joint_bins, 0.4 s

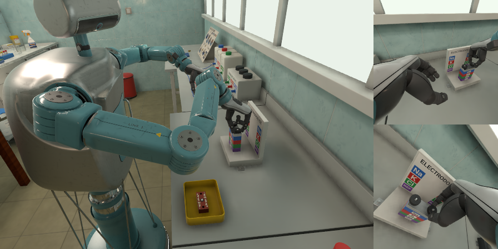R joints 79 15 -68 96 34 -100 74, 566 -40 129, 0 0 -100, 99 -15 0, 9, tips 10 30 124, 17 62 125, 6 45 63. L joints 70 76 -60 131 72 -45 72, 466 186 193, 0 -64 -77, -100 0 0, 43, tips 15 -17 125, 21 -75 125, 4 -76 126. Torso joints 264. Base. Camera 351 -695 561, 4 86 -51, 100 -8 -6

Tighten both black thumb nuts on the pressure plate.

128 127 128 128 128 128 128 33 121 107 133 126 148 134 128 128 128 128 128 128 128 128 128 128 117 128 128 128 128 128 128 128 128 128 128 128 128 128
